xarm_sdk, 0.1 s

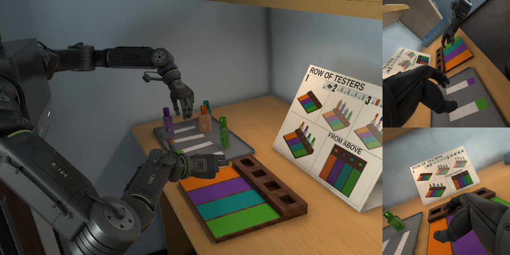R 521 23 102, 33 82 -47, 93 -37 0, 49, tips 13 8 105, 20 70 106, 5 70 106, -8 34 56, -17 33 50. L 492 300 147, 0 0 -100, -41 91 -1, 39, tips 12 -13 104, 20 -65 105, 5 -65 105, -8 -34 55, -17 -33 50. Base. Camera 344 -901 604, 13 91 -39, 97 -19 -12
right.set_servo_cartesian([520.9, 22.7, 101.7, 179.8, -61.8, 68.5])
right.set_gripper_position(516)
right.move_thumb(12.6, 8.5, 104.5)
right.move_index(19.8, 70.3, 105.7)
right.move_middle(5.1, 69.8, 105.5)
right.move_ring(-8.4, 33.6, 55.6)
right.move_little(-17.4, 32.8, 50.1)
left.set_servo_cartesian([492.3, 300.4, 146.8, -179.7, 0.2, -155.7])
left.set_gripper_position(416)
left.move_thumb(12.5, -13.4, 104.3)
left.move_index(19.9, -65.4, 105.1)
left.move_middle(5.5, -65.5, 105.1)
left.move_ring(-8.1, -34.2, 55.2)
left.move_little(-17.5, -32.8, 49.7)
base.move(0.0, 0.0, 0.0)

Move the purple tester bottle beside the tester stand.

right.set_servo_cartesian([521.0, 23.0, 102.1, 179.7, -61.8, 68.5])
right.set_gripper_position(518)
right.move_thumb(12.7, 8.1, 104.5)
right.move_index(19.8, 69.9, 105.7)
right.move_middle(5.1, 69.9, 105.5)
right.move_ring(-8.4, 33.6, 55.7)
right.move_little(-17.9, 32.9, 49.6)
left.set_servo_cartesian([477.1, 362.7, 152.8, -179.7, 0.1, -151.2])
left.move_thumb(12.6, -13.7, 104.6)
left.move_ring(-8.1, -34.3, 54.5)
left.move_little(-18.1, -32.8, 48.9)
base.move(0.1, 0.0, 0.0)
